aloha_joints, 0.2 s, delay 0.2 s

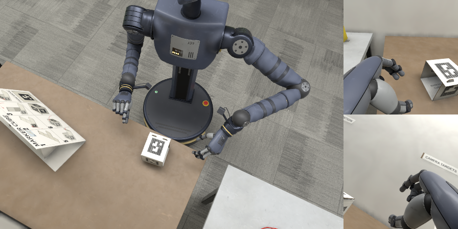R joints -26 13 -4 135 -7 -3 17, 455 -178 154, 91 18 -36, 35 7 93, 35, tips 15 12 124, 15 81 125, 6 43 74, -10 40 66, -22 39 60. L joints 31 68 -44 128 50 -35 72, 483 154 128, 10 -68 -73, -99 0 -13, 52, tips 14 -13 124, 23 -80 125, 6 -80 125, -10 -41 66, -22 -40 59. Torso joints 648. Base. Camera 831 82 1196, -40 -6 -91, -24 97 4
[0.538, 1.186, -0.770, 2.232, 0.870, -0.612, 1.261, 0.54, 0.014, -0.013, 0.124, 0.023, -0.080, 0.125, 0.006, -0.080, 0.125, -0.010, -0.041, 0.066, -0.022, -0.040, 0.059, -0.447, 0.220, -0.064, 2.363, -0.116, -0.045, 0.290, 0.36, 0.015, 0.012, 0.124, 0.015, 0.081, 0.125, 0.006, 0.043, 0.074, -0.010, 0.040, 0.066, -0.022, 0.039, 0.060, 0.648, 0.000, 0.000, 0.000]

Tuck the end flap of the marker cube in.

done
